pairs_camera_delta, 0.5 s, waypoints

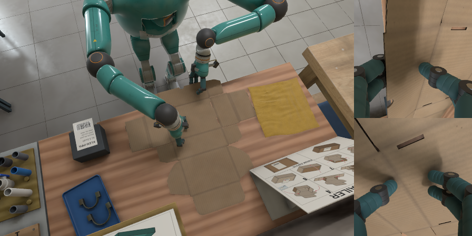R 24 64 880, 25 32 92, 4 -95 32, 40, tips 0 -30 145, 12 27 146, -12 28 146. L 89 -125 948, -8 72 69, 35 67 -65, 21, tips 0 16 142, 12 -20 145, -12 -23 146. Base. Camera 1646, 1 -36 -93

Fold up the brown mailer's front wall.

R: position x=-1 y=+5 z=+12 rotation rx=-0.1 ry=-0.2 rz=+0.0 grip=-13 thumb thumb_x=+0 thumb_y=+8 thumb_z=-1 index index_x=+0 index_y=-6 index_z=-1 middle middle_x=+0 middle_y=-6 middle_z=-1 | L: position x=+13 y=+25 z=-61 rotation rx=+14.4 ry=-3.4 rz=+4.4 grip=+11 thumb thumb_x=+0 thumb_y=+9 thumb_z=+3 index index_x=+0 index_y=-6 index_z=+2 middle middle_x=+0 middle_y=+0 middle_z=+1 | base forward=+0 left=+0 turn_left=+0.0
